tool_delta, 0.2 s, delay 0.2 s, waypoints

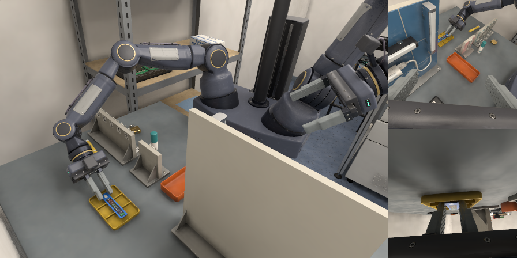R -232 603 504, 59 57 -57, 69 0 72, 21. L 254 266 473, -79 61 11, 7 -8 99, 110. Base. Camera 625, 3 57 82, 100 -6 0

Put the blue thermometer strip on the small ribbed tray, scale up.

R500500499500500500515 L499500500500500500500 B501500500
